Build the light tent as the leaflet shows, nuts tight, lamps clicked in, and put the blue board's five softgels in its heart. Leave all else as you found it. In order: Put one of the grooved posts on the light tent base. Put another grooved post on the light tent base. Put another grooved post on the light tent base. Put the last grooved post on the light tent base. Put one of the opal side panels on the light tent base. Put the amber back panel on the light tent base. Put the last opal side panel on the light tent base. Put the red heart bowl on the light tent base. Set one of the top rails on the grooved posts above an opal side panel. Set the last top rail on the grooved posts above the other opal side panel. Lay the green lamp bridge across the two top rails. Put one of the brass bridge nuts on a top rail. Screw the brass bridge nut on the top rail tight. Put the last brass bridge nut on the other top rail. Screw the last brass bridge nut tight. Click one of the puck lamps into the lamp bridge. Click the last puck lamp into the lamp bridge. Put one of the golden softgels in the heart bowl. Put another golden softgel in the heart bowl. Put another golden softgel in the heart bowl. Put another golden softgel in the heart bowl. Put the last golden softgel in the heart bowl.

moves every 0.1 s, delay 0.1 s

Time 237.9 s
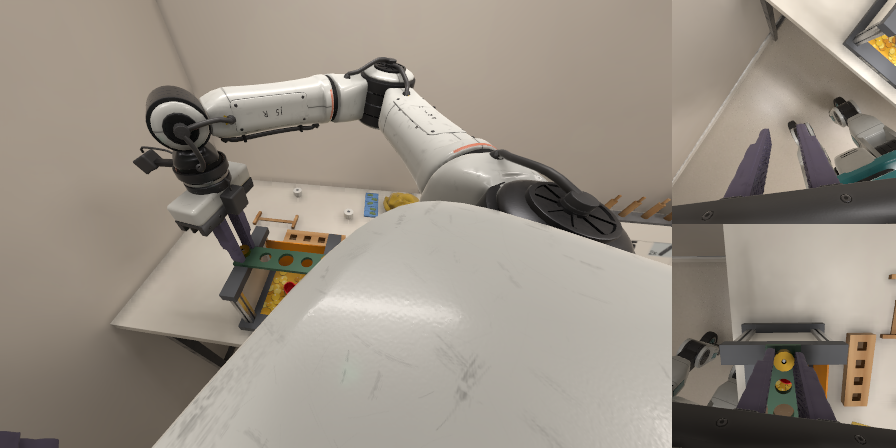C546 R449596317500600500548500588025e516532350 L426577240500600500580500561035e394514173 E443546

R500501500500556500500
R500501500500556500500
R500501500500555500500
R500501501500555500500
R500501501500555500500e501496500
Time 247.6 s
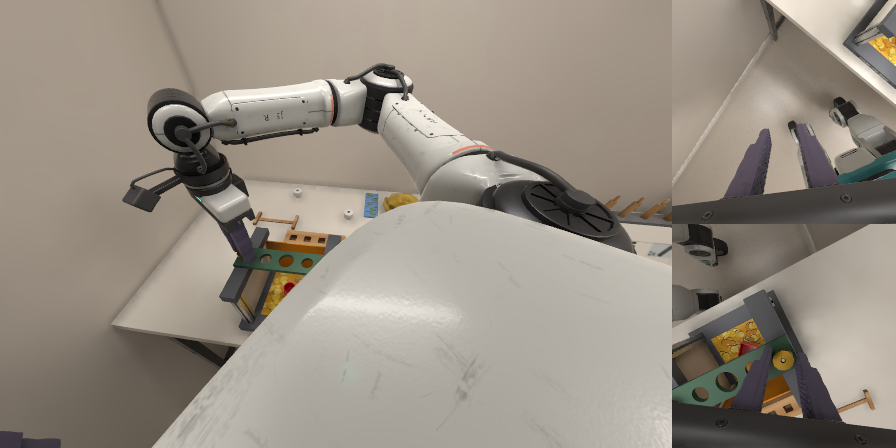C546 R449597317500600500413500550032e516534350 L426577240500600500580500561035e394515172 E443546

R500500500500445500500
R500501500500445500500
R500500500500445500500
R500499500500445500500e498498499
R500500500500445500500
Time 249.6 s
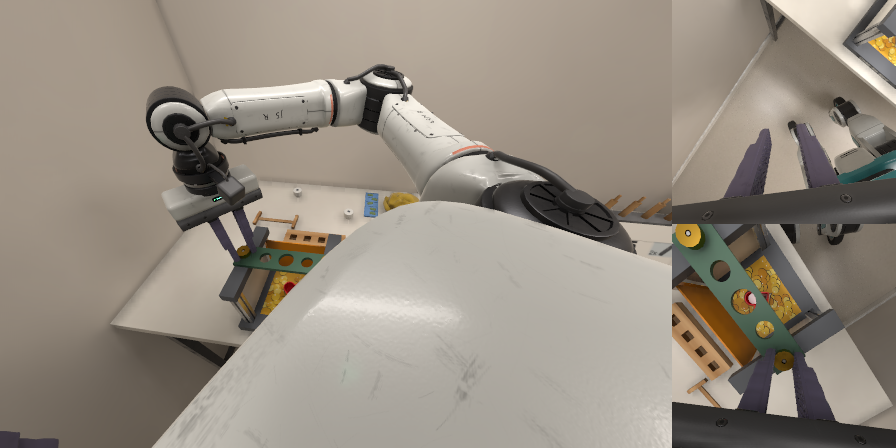C546 R449596317500600500411500455024e516534350 L426577241500600500580500561035e394514172 E443546

R500501501500555500500e501496500
R500501500500556500500
R500501500500556500500
R500501500500555500500
R500501501500555500500
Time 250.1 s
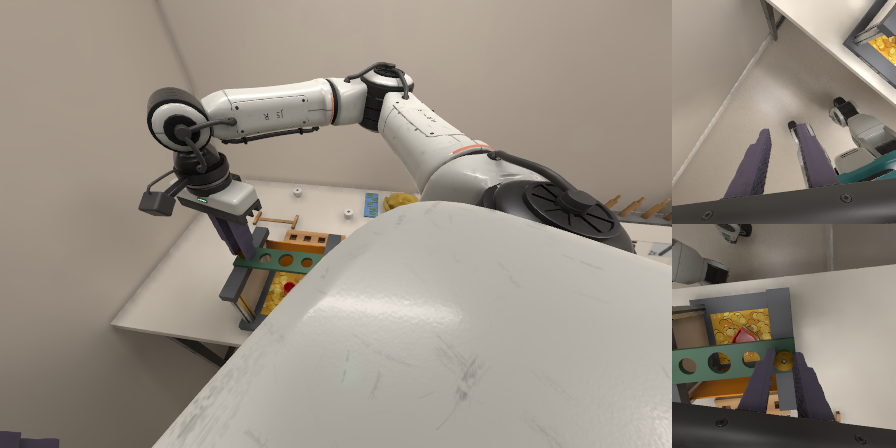C546 R449596317500600500417500556024e516533350 L426577240500600500580500561035e394514173 E443546

R500501501500555500500e501497500
R500501501500555500500
R500501500500555500500
R500501500500555500500
R500501500500555500500
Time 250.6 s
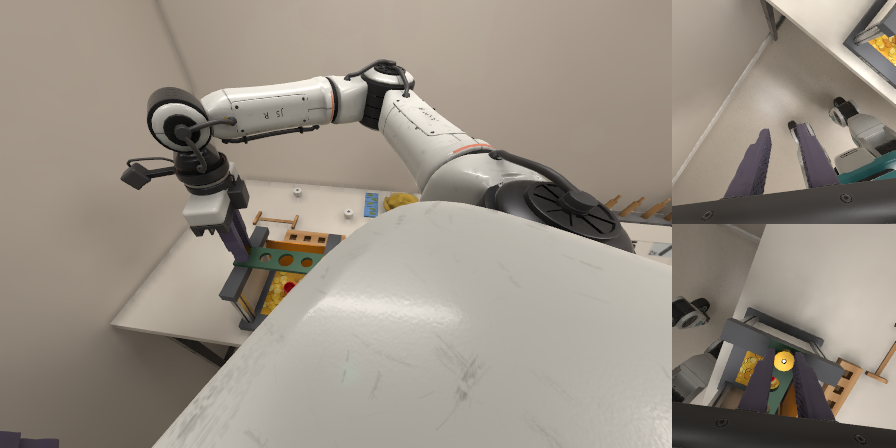C546 R449596317500600500508500600024e517533350 L426577240500600500580500561035e394514172 E443546

R500501500500556500500e501495500
R500501500500556500500
R500501500500555500500
R500501501500555500500
R500501501500555500500
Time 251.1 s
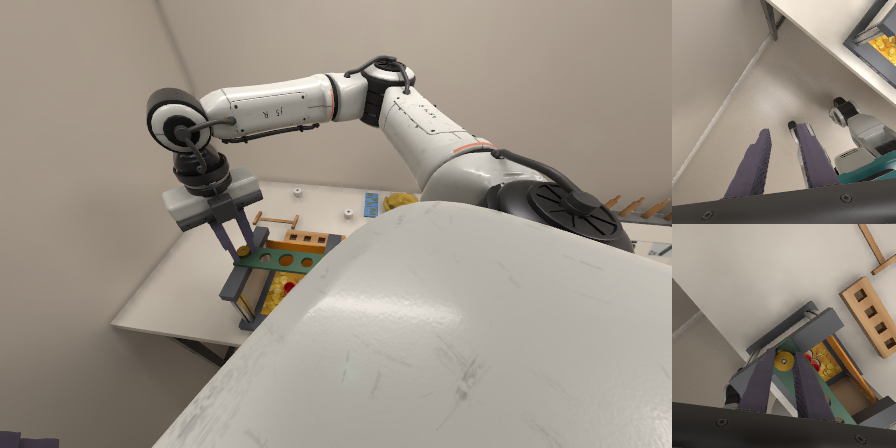C546 R449596317500600500591500542024e517531350 L426577241500600500580500561035e394514173 E443546

R500501500500555500500
R500501500500555500500e501496500
R500501500500555500500
R500501500500556500500
R500500501500552500510
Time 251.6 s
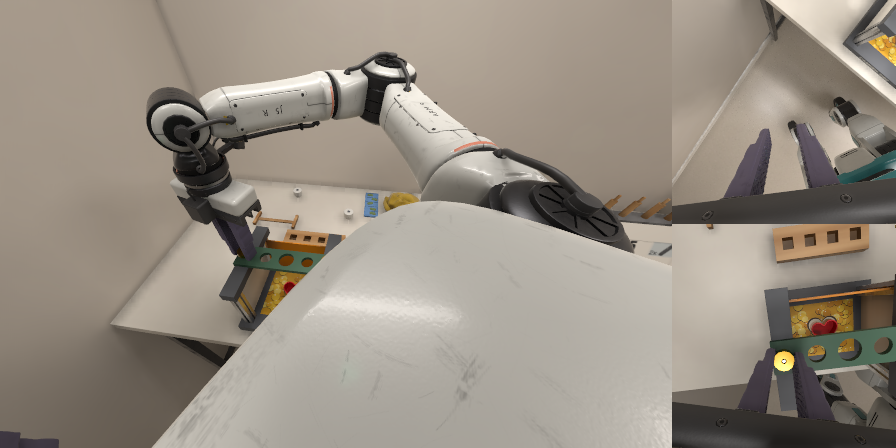C546 R449596317500600500581500441024e517530350 L426577240500600500580500561035e394514173 E443546

R500500501500532500508
hold
hold
hold
hold
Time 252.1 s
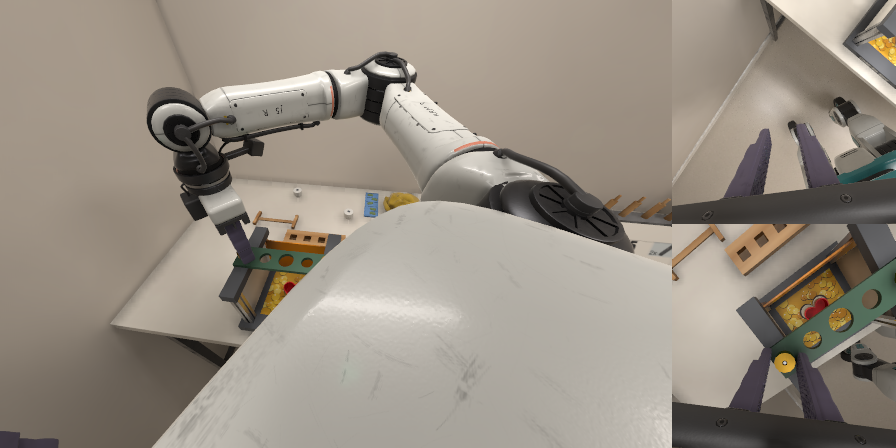C546 R449596317500600500562500421032e517530350 L426577240500600500580500561035e394514172 E443546

hold
hold
R500500500500476500500
R500500500500452500500e500499500
R500500500500444500500
R500500500500443500500
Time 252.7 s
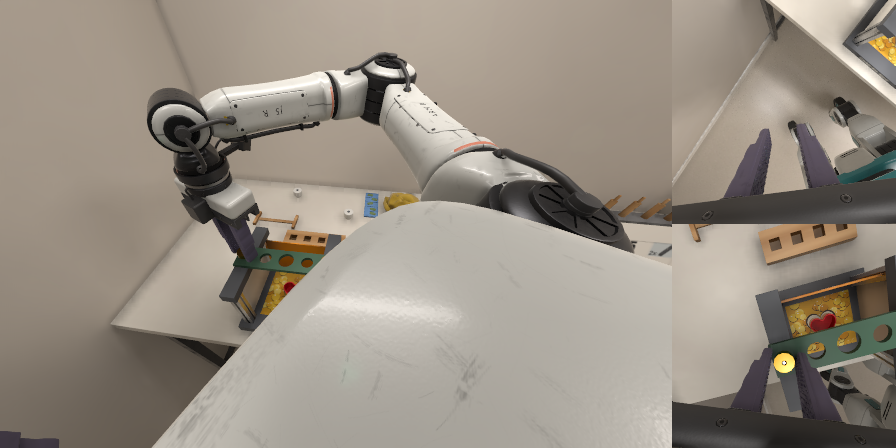C546 R449596317500600500595500467032e517530350 L426577240500600500580500561035e394514172 E443546

R500501500500443500500
R500500500500443500500
R500500500500443500500
R500500500500443500500e500500500
R500500500500443500500
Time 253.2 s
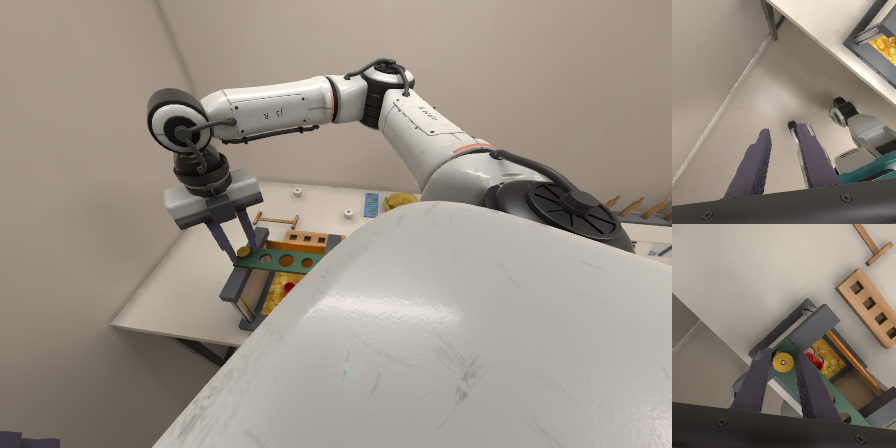C546 R449597317500600500572500569032e517532350 L426577240500600500580500561035e394514172 E443546

R500500500500443500500
R500500500500443500500
R500500500500443500500e500501500
R500500500500443500500
R500500500500443500500
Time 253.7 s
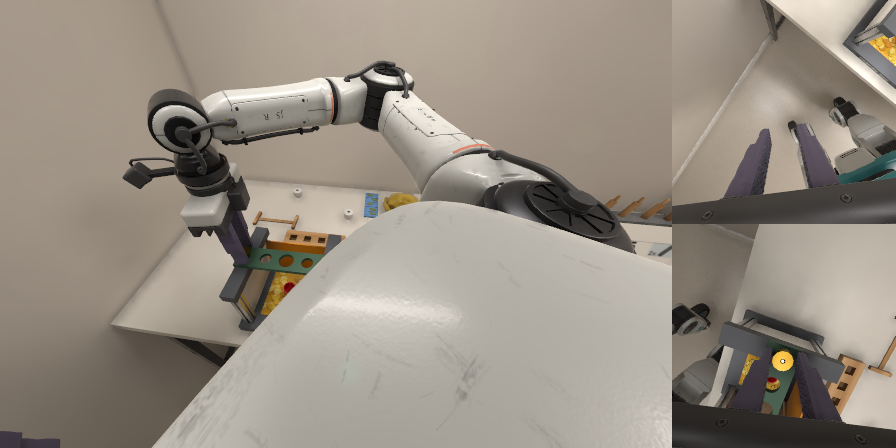C546 R449596317500600500472500596032e516533350 L426577240500600500580500561035e394514172 E443546

R500500500500443500500
R500500500500444500500e501498500
R500500500500444500500
R500500500500443500500
R500500500500443499500
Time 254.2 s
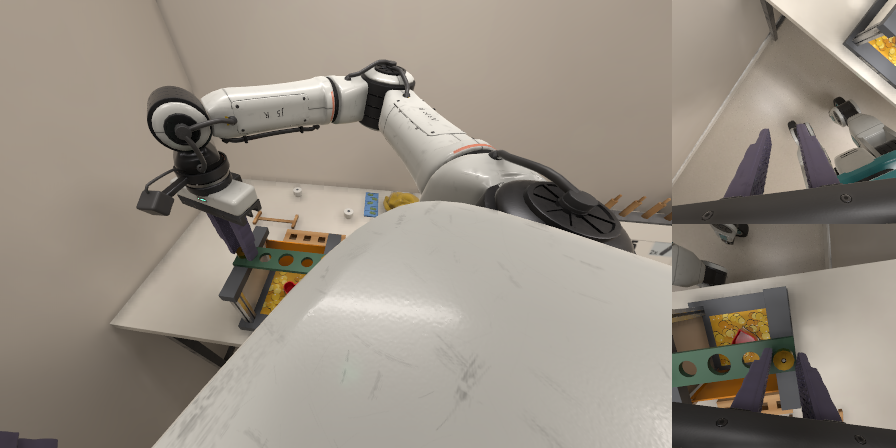C546 R449596317499600500402499520032e517533350 L426576240500600500580500561035e394514172 E443546

R500500500500443499500
R500500500500443500500
R500500500500447500468e500500500
R500500500500467500500
R500500500500489500500
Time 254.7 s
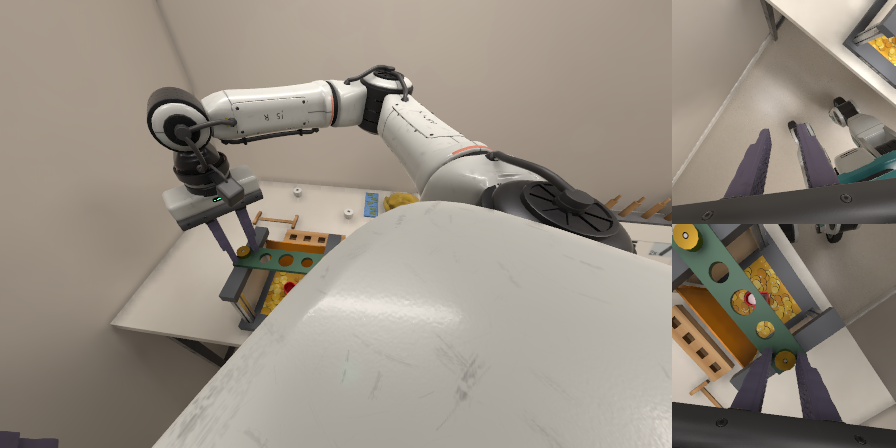C546 R449596317500600500426500433026e516534350 L426577240500600500580500561035e394514172 E443546

hold
R500501500500504500500
R500501500500522500500
R500501500500542500500
R500501500500551500500
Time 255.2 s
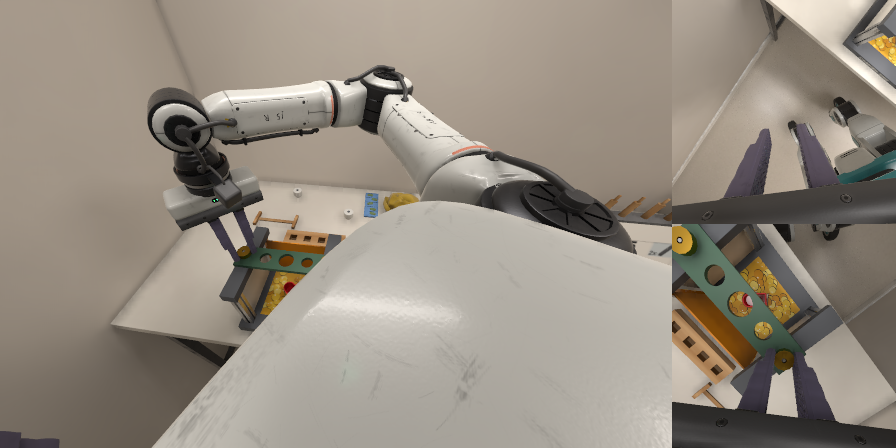C546 R449596317500600500409500459024e516535350 L426577240500600500580500561035e394514172 E443546

R500501500500552500500e501495500
R500501500500552500500
R500501500500552500500
R500501500500551500500
R500501500500551500500
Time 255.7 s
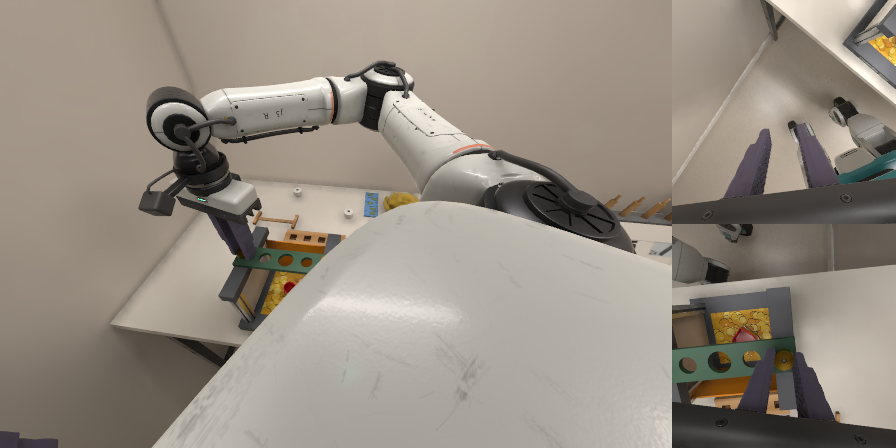C546 R449596317500600500416500554024e516533350 L426577240500600500580500561035e394514172 E443546

R500501500500552500500
R499502500500552500500
R499502501500552500500e500498500
R500502501500552500500
R500502501500552501500
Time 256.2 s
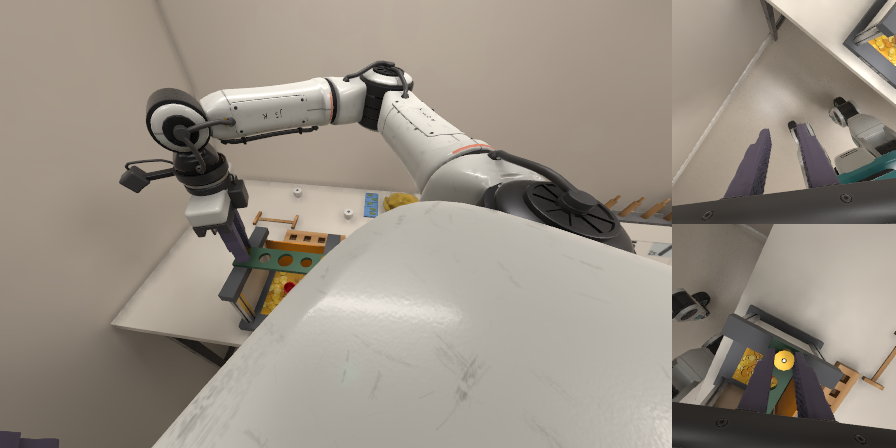C546 R449597317500600500500500600024e516533350 L426577241500600500580500561035e394514173 E443546

R500502500500552500500
R499502501500552500500e501496500
R499502501500552500500
R500502501500552500500
R500502501500548500500
